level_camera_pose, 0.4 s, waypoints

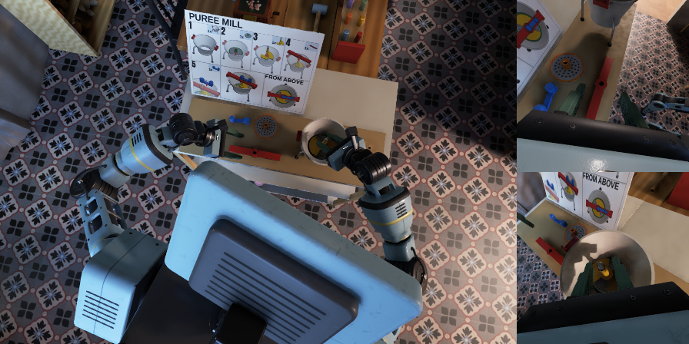R 213 945 273, -43 70 57, 80 0 60, 34. L -65 979 265, 71 71 -5, -7 1 -100, 62. Base. Camera 1073, 0 98 18, 100 0 0
R553736318457570557580500560034 L484745316571571495493501400062 B500500500

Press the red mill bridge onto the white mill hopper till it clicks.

R555732316 L486748316571571495493501400062
